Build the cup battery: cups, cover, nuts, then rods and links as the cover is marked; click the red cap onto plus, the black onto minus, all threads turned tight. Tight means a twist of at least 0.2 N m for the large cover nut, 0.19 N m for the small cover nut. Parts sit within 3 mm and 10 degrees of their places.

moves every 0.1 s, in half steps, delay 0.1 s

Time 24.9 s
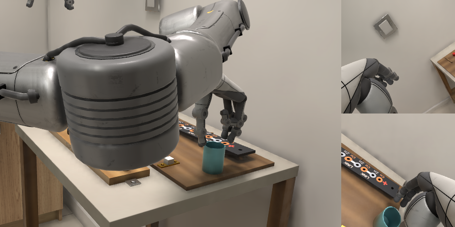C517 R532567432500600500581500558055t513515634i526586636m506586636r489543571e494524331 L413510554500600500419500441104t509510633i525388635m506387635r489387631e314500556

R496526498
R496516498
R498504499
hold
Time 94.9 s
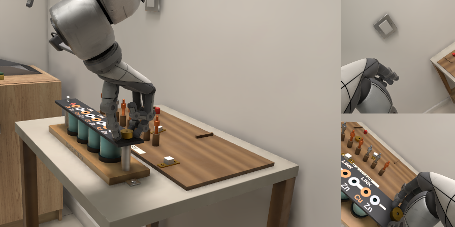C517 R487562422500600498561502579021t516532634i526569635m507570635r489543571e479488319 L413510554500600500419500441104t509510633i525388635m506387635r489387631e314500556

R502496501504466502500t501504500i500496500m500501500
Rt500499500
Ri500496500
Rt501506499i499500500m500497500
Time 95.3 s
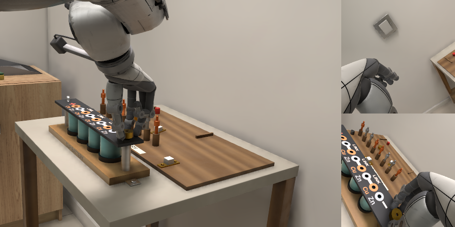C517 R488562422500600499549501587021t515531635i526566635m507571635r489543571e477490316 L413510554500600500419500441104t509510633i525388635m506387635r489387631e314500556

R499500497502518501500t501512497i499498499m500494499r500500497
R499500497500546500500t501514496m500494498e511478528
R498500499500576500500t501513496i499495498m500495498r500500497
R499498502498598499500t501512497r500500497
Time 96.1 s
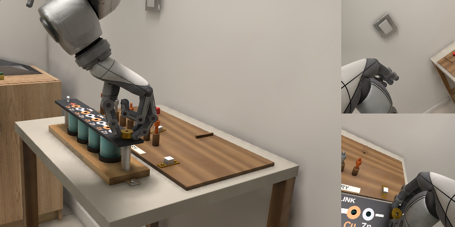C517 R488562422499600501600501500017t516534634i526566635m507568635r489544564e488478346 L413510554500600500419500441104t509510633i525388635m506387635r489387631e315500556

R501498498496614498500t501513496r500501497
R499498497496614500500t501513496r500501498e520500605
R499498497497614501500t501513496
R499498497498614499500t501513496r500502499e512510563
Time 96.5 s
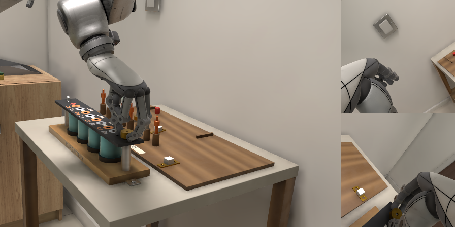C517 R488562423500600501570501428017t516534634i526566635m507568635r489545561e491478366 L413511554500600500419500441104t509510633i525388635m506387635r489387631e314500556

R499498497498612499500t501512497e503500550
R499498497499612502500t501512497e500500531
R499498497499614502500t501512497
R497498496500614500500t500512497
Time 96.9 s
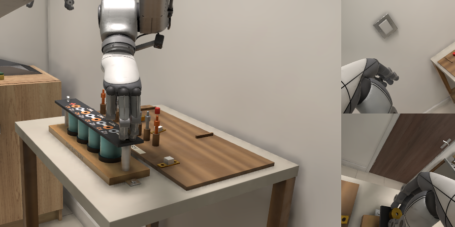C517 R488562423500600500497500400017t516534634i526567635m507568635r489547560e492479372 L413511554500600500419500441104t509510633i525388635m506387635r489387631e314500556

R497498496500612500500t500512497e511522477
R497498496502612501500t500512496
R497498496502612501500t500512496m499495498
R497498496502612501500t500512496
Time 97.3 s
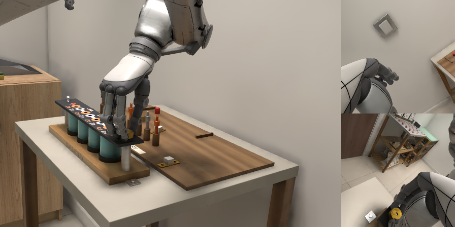C517 R488562423501600500427500432017t516534634i526566635m507567635r489547560e494483365 L413510554500600500419500441104t509510633i525388635m506387635r489387631e314500556

R499498497502612501500t500513496
R497498496502612501500t500513496m500497499
R497498496502612501500t500513496
R497498496503612499500t500513497e471504404
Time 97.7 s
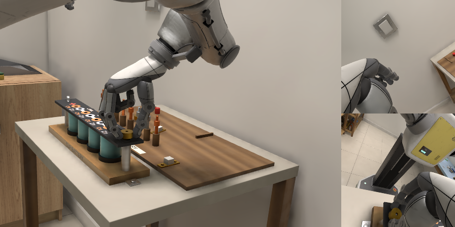C517 R488562422500600499400500504016t516534634i526566635m506566635r489547560e492487348 L413510554500600500419500441104t509510633i525388635m506387635r489387631e314500556

R496498498503612499500t500513497
R496498500503612499500t500512496
R496498498502612501500t500513496e457516404
R496498498503614499500t500514496
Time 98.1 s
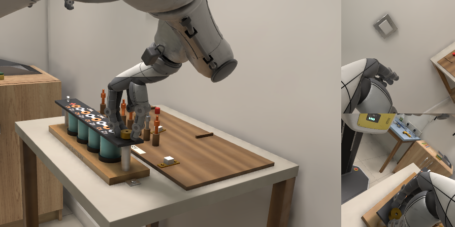C517 R488562422500600498433501574017t516534634i526566635m506567635r489547560e484487328 L413510554500600500419500441104t509510633i525388635m506387635r489387631e314500556

R496498498503608499500t500513496e458514426
R497496501503596499500t500512496
R497498501503570499500t500511497i499495499m500497499
R497496501503534499500t500513496m500496498
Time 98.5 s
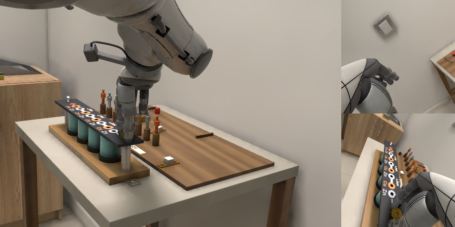C517 R488562422500600500493500600017t516533634i526566635m506567635r489547560e477488317 L413510554500600500419500441104t509510633i525388635m506387635r489387631e314500556

Rt500513496
Rt500513496
Rt500513496
R497494501498492499500t500507498i499498499m500498499
R497488501498476499500t500499500i500499500m500499500
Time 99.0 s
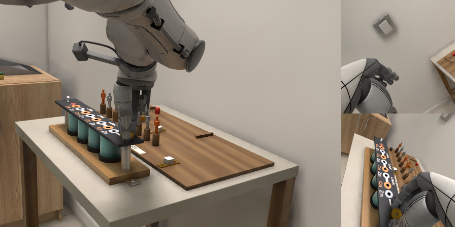C517 R488562422500600500497500600017t516534634i526566635m507568635r489547560e477488316 L413510554500600500419500441104t509510633i525388635m506387635r489387631e314500556

R497486501498448499500i500501500m500501500
R498490499500414500500
R498498499500392500500t500500499i500501500m500502500
R500500500500384500500t500499500i500501500
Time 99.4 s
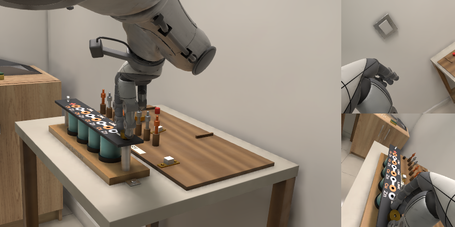C517 R488560422500600500455501589020t515532634i526568635m507569635r489547560e482490323 L413510554500600500419500441104t509510633i525388635m506387635r489387631e314500556

R498500499500382500500t500498500i500502500
R497498501499382502500
R496498500499382502500e545498610
R498498499498382499500i500501500m500501500r500498505
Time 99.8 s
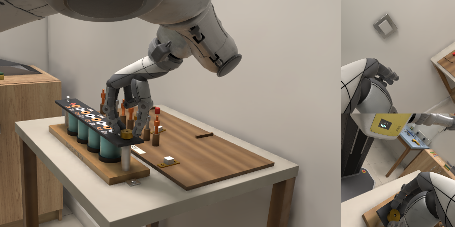C517 R488560422500600501404500529023t515530634i526570635m507570635r489547560e492491342 L413510554500600500419500441104t509510633i525388635m506387635r489387631e314500556

R496498498498382499500i500501500
R496498498498384499500i500501500m500501500r500499506e521494599
R498500499498384499500r500499506
R498498499496382498500
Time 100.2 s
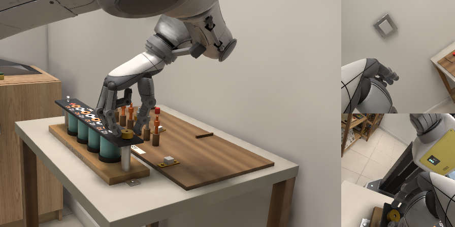C517 R488561422500600502413501450024t515530634i526571635m507571635r489545567e496490359 L413510554500600500419500441104t509510633i525388635m506387635r489387631e314500556

R498498499496382498500r500499503e500482569
R498498499496382498500e487456560
R499498497498382499500e474434550
R497496496498382499500
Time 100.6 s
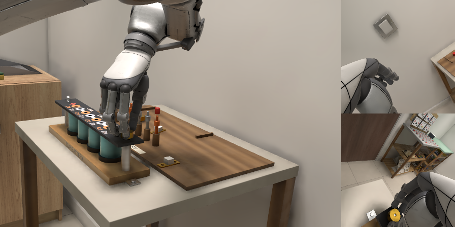C517 R488561423500600501478501403024t515530634i526571635m507571635r489544571e494482370 L413510554500600500419500441104t509510633i525388635m506387635r489387631e314500556

R497496496498384499500e481462507
R499498497499384497500
R502498496499384497500
R499498497501384498500e487486445
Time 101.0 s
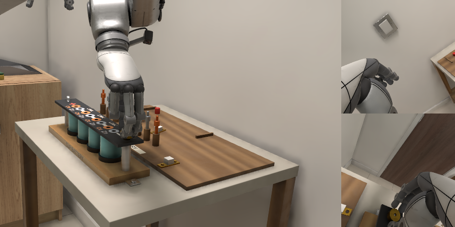C517 R488561423499600500556501417024t515530634i526571635m507571635r489544571e490476367 L413510554500600500419500441104t509510633i525388635m506387635r489387631e314500556

R500498496500386500500
R497498496500384500500
R500498496501384498500
R500498496503386499500
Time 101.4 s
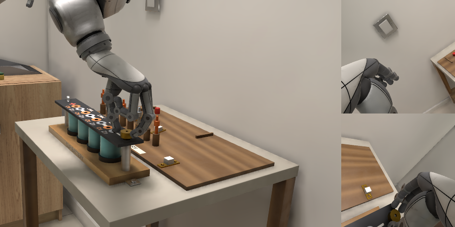C517 R487561423499600499599501484025t515530634i526571635m507571635r489544571e487477348 L413510554500600500419500441104t509510633i525388635m506387635r489387631e314500556

R500498496502386501500
R499498497502384501500
R499498497502390501500t500503500i500497500m500497500
R499498497504402502500t501504500i500495500m500496500
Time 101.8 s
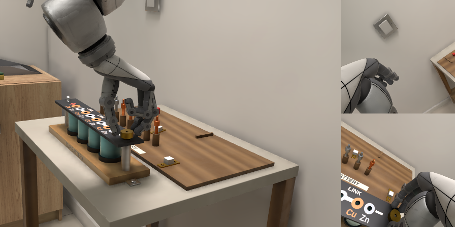C517 R487561422500600498579501561024t515530634i526571635m507571635r489544571e480486323 L413510554500600500419500441104t509510633i525388635m506387635r489387631e314500556

R501498498504430500500m500496500
R503498499504466500500t501503500i500495500m500501500e488510479
Rt500505499i499497499m500498499
Rt502519494i498491497m500491497r500500498
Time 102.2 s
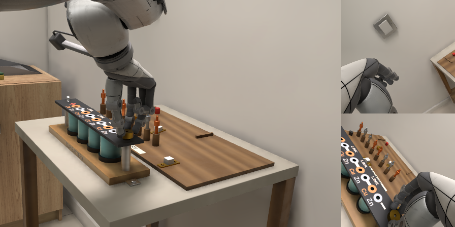C517 R488560422501600499548500588019t516532634i526566636m507569635r489544571e477489316 L413510554500600500419500441104t509510633i525388635m506387635r489387631e314500556

Rt504532487i497486494m499485494r500500497
Rt504535484i497483493m499485493r500500497
Rt503531487i497485494m499487494r500500497
R499510497t502524489i498489496r500500497
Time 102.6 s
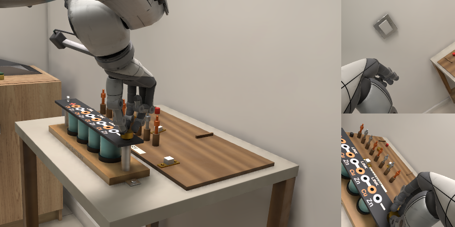C517 R488560422500600500549500587006t517540632i525561633m506564634r489544568e477489316 L413510554500600500419500441104t509510633i525388635m506387635r489387631e314500556

R499514497t502525489r500500497
R499518497t502526488i498489496m500487494r500501497
R499524497499506502500t503527488i498488496r500501497
R499524497499532502500t503528487i498488495m500487493r500501497
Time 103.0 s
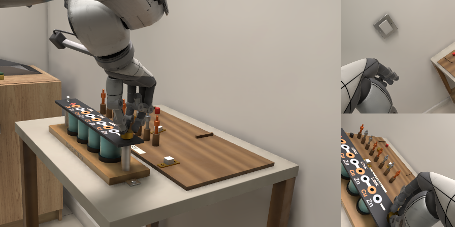C517 R488560422501600500549499587006t517540632i525561633m506564634r489544564e477489316 L413510554500600500419500441104t509510633i525388635m506387635r489387631e315500556

R497526496496562503500t503528487i498488495m500486493
R497526496497592501500t503528486r500501498
R499526497497610501500t503528486e550456617
R499524497500618500500t503528486r499501499e553454643
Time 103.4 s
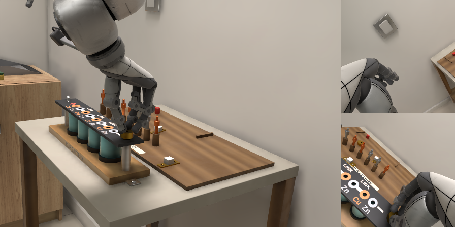C517 R488560423500600500583500556006t517540632i525560633m506564634r489546561e482483328 L413510554500600500419500441104t509510633i525388635m506387635r489387631e315500556

R499524497497618501500t503528487m500486493e550464655
R499524497497608501500t503528487r500501500e541480644
R498524495496590500500t503527487e529492619
R499524493498556499500t503527488
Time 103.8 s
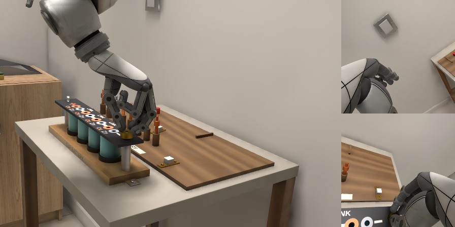C517 R488560423500600501599500484006t517541632i525560633m507567635r489547560e489477353 L413511555500600500419500441104t509510633i525388635m506387635r489387631e315500556

R497524492t503527487
Rt503527487
R499524493497504501500t503527487
Rt503526487
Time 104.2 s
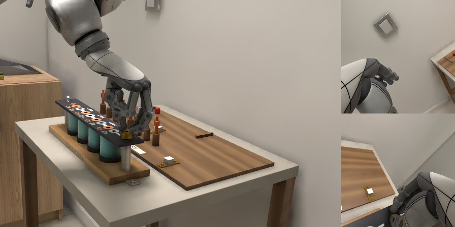C517 R488560423501600501595500469006t517542632i525560633m508568635r489547560e489477356 L413510554500600500419500441104t509510633i525388635m506387635r489387631e315500556

Rt503527487
R499522493498500504500t502526489
R499514493498488504500t501518493i498494498m498487495r500499502
R499506493499470502500t499502500i500504501m499497499r500497507
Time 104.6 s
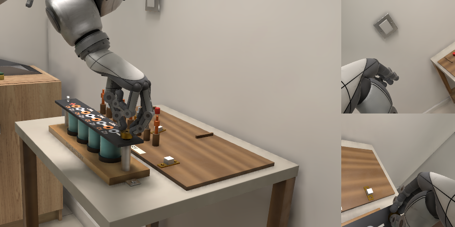C517 R488560423500600501595500470006t517542632i525560633m508568635r489547560e489477355 L413510554500600500419500441104t509510633i525388635m506387635r489387631e315500556

R497506492498444499500t498490502i501511502m500503500r500498506
R498506490500424500500t498487503i501512502m500505501r500498508
R499506493500412500500t497485503e474524397
R499506493500410500500t497485503i500502500
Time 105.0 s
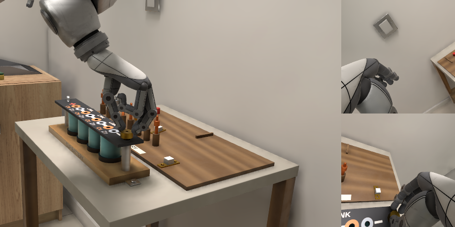C517 R488560423500600500599500512020t516535634i526571635m507571635r489543569e486480339 L413510554500600500419500441104t509510633i525388635m506387635r489387631e315500556

R499500497500410500500t499495501
R499498497502410501500t501506500i500498500m500498500
R499498497502412501500t502510499i500495500m500494500
R499498497504420502500t502509499i500495500
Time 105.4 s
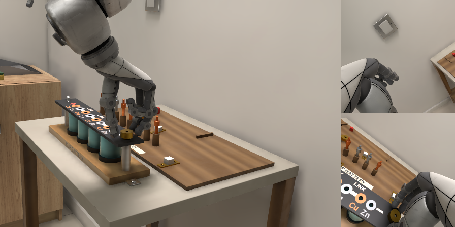C517 R487561422500600498573501568025t515530635i526570635m507571636r489543571e479488320 L413510554500600500419500441104t509510633i525388635m506387635r489387631e314500556

R501500498504448500500t501506500i500495500m500497500
Rt500500499i500495500m500500499
R500500500502496501500t501508498i499497499m500495498
Rt502522492i498491496m500489495r500501498
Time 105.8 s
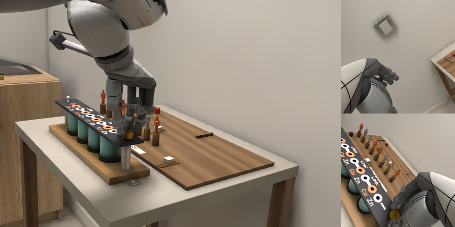C517 R488560422500600500549500587018t516533635i526566636m507568636r489543571e477490316 L413510554500600500419500441104t509510633i525388635m506387635r489387631e315500556

Rt504534486i497485494m499484493r500500497
Rt505537483i497484494m499484492r500500497
R499508497t503526489i498489496m499486494r500500497
R499514497t503527488i498490496r500500497
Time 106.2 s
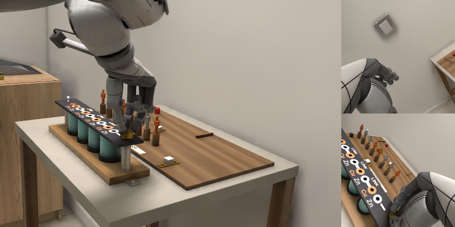C517 R488560422500600500549500587006t517540633i525560634m506565634r489544568e477490315 L413510554500600500419500441104t509510633i525388635m506387635r489387631e315500556

R499520497t503528487i498489495m500486493r500500497
R499524497497506501500t503529486m500485493r500501497
R499526497497532501500t503530486r500501497e516486528
R499526497499562502500t503530485r500501497e523476549
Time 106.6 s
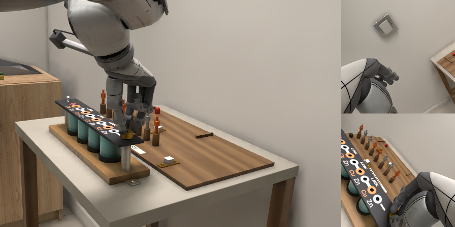C517 R488560423500600500552500586006t517540633i525560633m506564634r489544564e478489317 L413510554500600500419500441104t509510633i525388635m506387635r489387631e315500556

R499526497499590502500t503530486e538466578
R499526497499610502500t503529486r500501498e552464614
R500526496498618499500t503528486m499483492e556460642
R502526496498618499500t503528486r500502499e551468653
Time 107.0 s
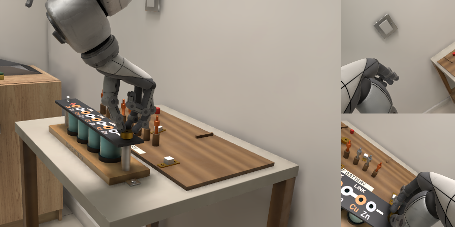C517 R487560423499600501592501539005t517542632i526560633m506567636r489545561e485481335 L413510554500600500419500441104t509510633i525388635m506387635r489387631e315500556

R503524495498608499500t503527487e541480642
R503524490496592500500t503527487e529494614
R502522487496558500500t502525488i498493497m500482492
Rt502521491i499497499m500484495r500499501
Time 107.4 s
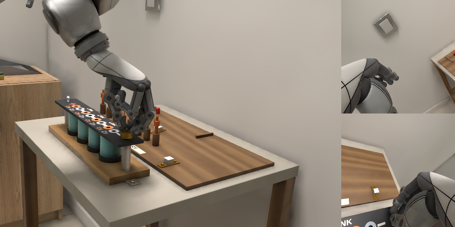C517 R488560424500600501596500472003t517542632i524555631m506568634r489547560e490477356 L413511555500600500419500441104t509510633i525388635m506387635r489387631e315500556

Rt501516494i499501500m500487496
Rt500510497i500504502m499490498r500499502
R497520483499500502500t500507498i500505502m499491498r500499502
R497516483499486502500t499503499i501508503m499494499r500499503
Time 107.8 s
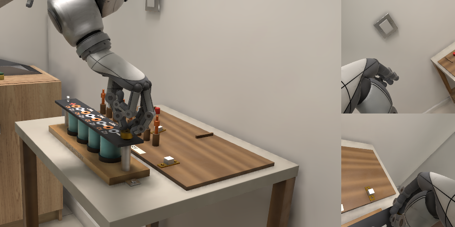C517 R488560424501600500595499468003t517542632i524554631m507568634r489546562e490477357 L413510555500600500419500441104t509510633i525388635m506387635r489387631e315500556

R497514483499468502500t498494501i501513503m500499500r500499506
R497512483499444502500t498489502i502516504m500503501r500498507
R499512484499428502500t498487502i502517504r500499506
R499512488499418502500t497486503i500508501m500503501e479522405
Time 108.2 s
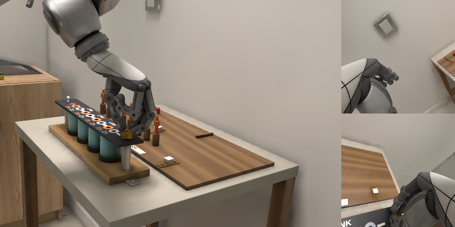C517 R488560423500600501600500496012t517540631i526568635m507570635r489544569e487479344 L413510554500600500419500441104t509510633i525388635m506387635r489387631e315500556

R499514493498414499500t498489503i500498500m500499500e473526405
R501508498501414498500t499497501i499495500m500495500r500500501e467530402
R499500497503420499500t500502500i500495500
R499496497503448499500i500495500m500495500
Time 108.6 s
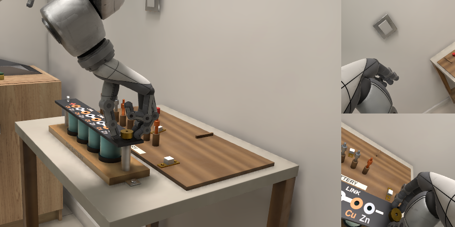C517 R488562422500600499585501552022t515529634i526568635m507568635r489544571e482485326 L414510554500600500419500441104t509510633i525388635m506387635r489387631e315500556

Ri500499500m500499500
R498498499502496501500t501509498i499496498m499496498r500500499
Rt502521493i498490496m499490495r500500497
Rt503532487i497484494m499485492
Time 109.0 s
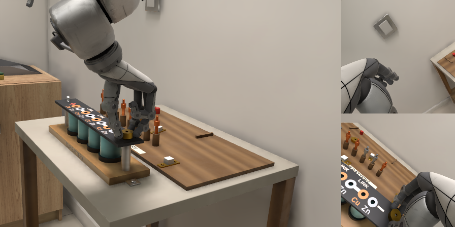C517 R488562422500600500576500565017t516533634i526566635m506566635r489544571e480486322 L413510554500600500419500441104t509510633i525388635m506387635r489387631e314500556

R498498499500506500500t503533486i497483494m499485493r500500497
R498498499500530500500t503533486m500485492r500500497
R498498499500560500500t503529488i497484494m500487494r500500497
R497498501500578500500t503530487i497483493m500486494r500500497
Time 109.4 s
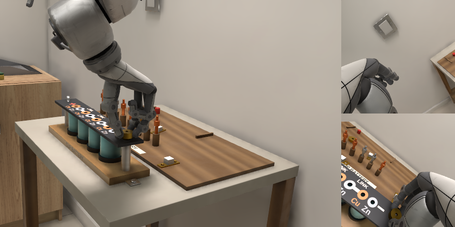C517 R488562422499600500584500555014t516535633i526565635m507564634r489544567e483485328 L413510554500600500419500441104t509510633i525388635m506387635r489387631e314500556

R498498499498584499500t503532486m499485493r500501497e536466609
R498498499498584499500t503533486r500501497
R500500496498580499500t503533486i496485494m499482491r500501497
R499500493498554499500t503532486i497487495m499481491
